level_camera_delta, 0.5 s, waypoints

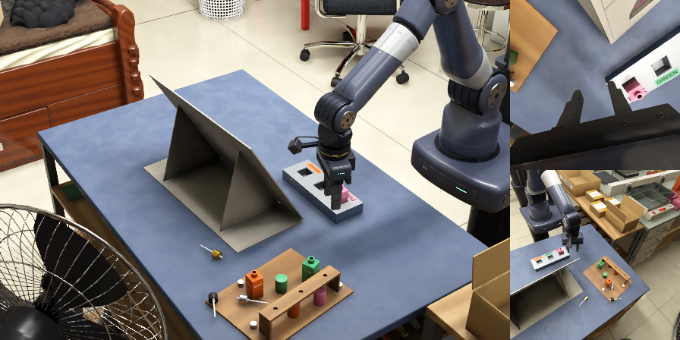R 165 1050 1395, 2 100 2, -21 -1 98, 42. Base. Camera 1150, 0 57 82, 100 1 0

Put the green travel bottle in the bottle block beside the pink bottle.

R461500380500563502500 B500500500
